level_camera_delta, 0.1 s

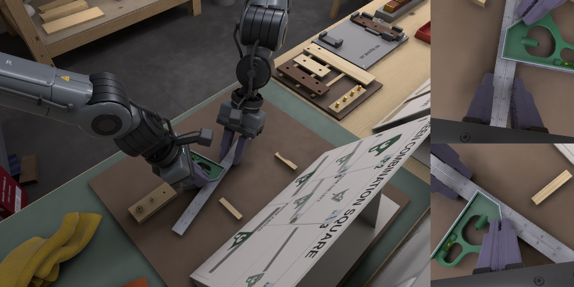R -39 582 369, 46 88 10, 22 0 -98, 2. L 30 594 441, -23 90 -37, -85 0 53, 25. Base. Camera 622, -1 78 63, 100 1 0

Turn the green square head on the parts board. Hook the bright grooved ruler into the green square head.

R500500500500500500515 L500499500500500500475
